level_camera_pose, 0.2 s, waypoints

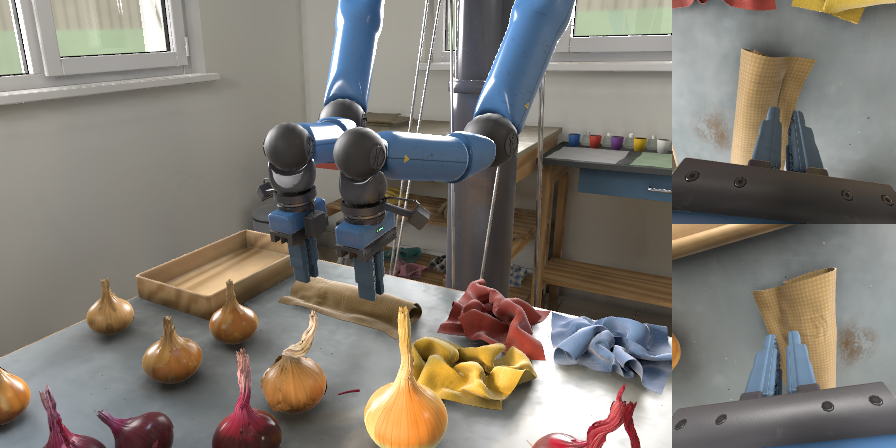R -65 389 933, 7 99 8, 60 -11 79, 12. L 42 387 852, 6 99 9, -60 11 -79, 12. Base. Camera 452, -1 31 95, 100 3 0
R484597483507599508560489579012 L511597463506599509440511421012 B500500500

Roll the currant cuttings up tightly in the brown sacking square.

R483602482510599513560484578012 L510602463510599512441516421012
